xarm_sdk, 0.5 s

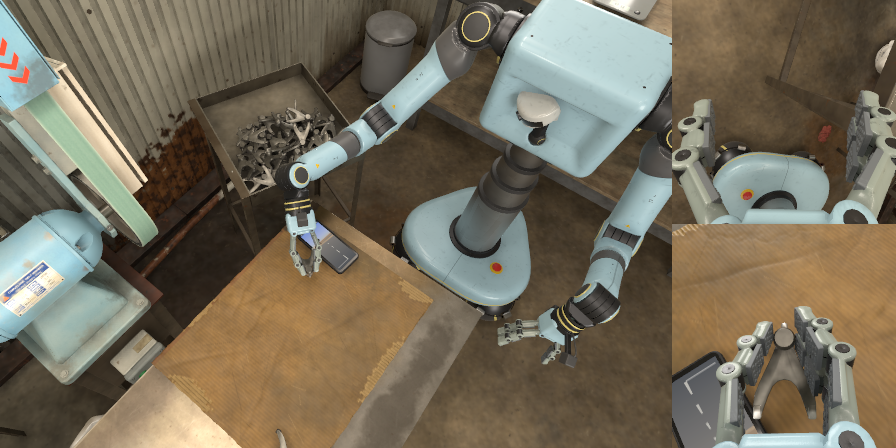R 667 -273 71, 52 63 -58, 77 -63 1, 20. L 490 247 1, 38 -18 -91, 26 -92 29, 104. Camera 1019 20 1067, -43 -28 -86, -60 80 4
right.set_servo_cartesian([666.8, -272.9, 71.0, 179.4, -54.7, 51.3])
right.set_gripper_position(161)
left.set_servo_cartesian([489.8, 246.5, 1.1, 162.1, -17.3, 21.3])
left.set_gripper_position(850)

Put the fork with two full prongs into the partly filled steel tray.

right.set_servo_cartesian([666.9, -278.5, 101.5, 179.3, -54.9, 47.5])
right.set_gripper_position(0)
left.set_servo_cartesian([489.7, 246.7, 1.1, 162.1, -17.4, 21.3])
